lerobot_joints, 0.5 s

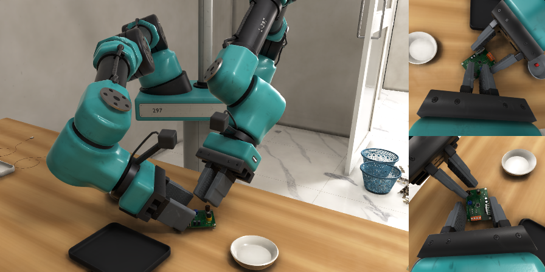R joints -2 84 17 35 82 82, 842 -53 26, -6 82 -57, 100 8 0, 49. L joints -14 63 71 28 11 120, 823 -10 42, 55 -49 -68, -66 -75 0, 14. Camera 1403 -28 372, -93 2 -36, 2 100 0
{"right_j1.pos": -2.3, "right_j2.pos": 84.5, "right_j3.pos": 17.4, "right_j4.pos": 35.4, "right_j5.pos": 82.5, "right_j6.pos": 82.3, "right_grip.pos": 52, "left_j1.pos": -13.8, "left_j2.pos": 63.2, "left_j3.pos": 71.5, "left_j4.pos": 28.0, "left_j5.pos": 10.6, "left_j6.pos": 120.2, "left_grip.pos": 15}

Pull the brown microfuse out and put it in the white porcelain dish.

{"right_j1.pos": -2.1, "right_j2.pos": 85.4, "right_j3.pos": 16.8, "right_j4.pos": 35.4, "right_j5.pos": 82.4, "right_j6.pos": 82.0, "right_grip.pos": 40, "left_j1.pos": -13.9, "left_j2.pos": 64.2, "left_j3.pos": 70.3, "left_j4.pos": 27.1, "left_j5.pos": 10.7, "left_j6.pos": 121.2, "left_grip.pos": 15}
